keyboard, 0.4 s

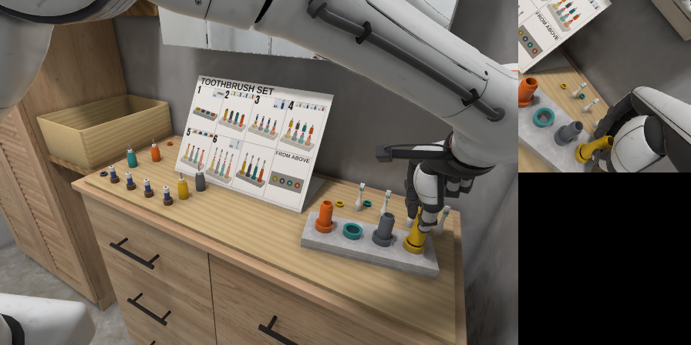R 314 336 441, 17 98 4, 25 -8 96, 17, tips 21 45 176, 33 81 178, 9 86 178, -14 60 80, -31 59 73. Camera 455, 1 49 87, 100 -2 0

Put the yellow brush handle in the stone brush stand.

> f9 x15
